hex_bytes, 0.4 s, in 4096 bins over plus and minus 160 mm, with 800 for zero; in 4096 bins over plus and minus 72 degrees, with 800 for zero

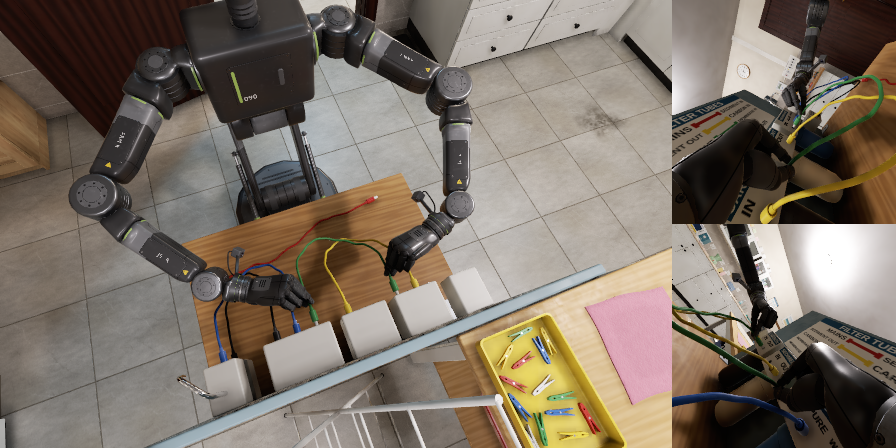R -51 845 146, 71 62 -34, 70 -68 22, 0, tips 15 39 125, 16 55 127, 7 45 63, -10 43 56, -22 42 51. L 153 843 221, -33 71 -62, 78 57 24, 0, tips 15 -37 125, 17 -53 126, 6 -45 63, -11 -44 55, -23 -42 51. Base. Camera 1048, 2 93 38, 100 -2 0

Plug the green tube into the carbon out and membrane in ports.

7A7807837800800800FFF8008008008008008008008008008008008008008008007A881882E800800800FED800800800800800800800800800800800800800800800800800800
